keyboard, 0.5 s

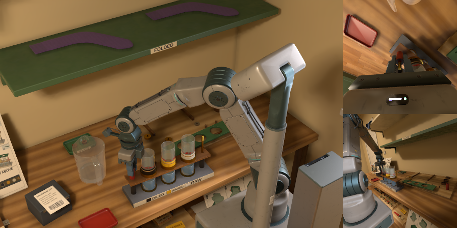R -152 1190 1258, -1 100 1, 32 0 95, 19. Base. Camera 1328, -1 60 80, 100 1 0

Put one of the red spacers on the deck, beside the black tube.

> f1 w1 z10
